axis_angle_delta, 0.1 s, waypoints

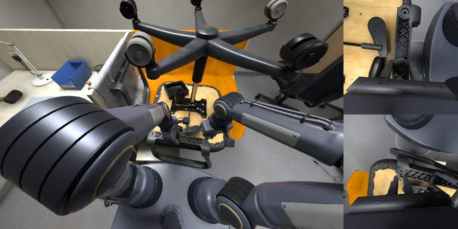R 289 -126 160, 0 0 -100, -33 94 0, 14. L 290 18 94, 0 -36 -93, -100 2 0, 42. Base. Head 9 54. Camera 43 10 649, 57 9 -81, 15 -99 0

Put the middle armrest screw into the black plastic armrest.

right position: -0.1 0.0 -0.5; rotation: -0.83 -0.56 0.00 0.1; gripper: 0.0
left position: 0.0 0.0 0.0; rotation: 0.00 0.99 0.13 0.6; gripper: 3.2
base: 0.0 0.0 0.0
head: -0.1 0.0
